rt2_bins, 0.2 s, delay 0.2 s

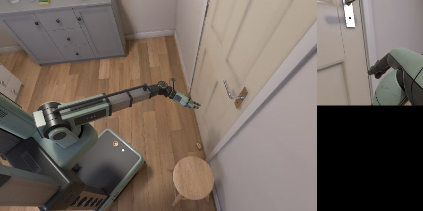R 681 -393 800, 55 -53 -64, -38 -84 38, 85, tips 15 -4 124, 23 96 127, 6 97 125, -10 40 66. Camera 100 -618 1764, 38 35 -86, 63 -78 -4

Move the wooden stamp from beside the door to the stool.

0 131 108 97 148 134 123 27 128 128 128 128 128 128 128 128 128 128 128 128
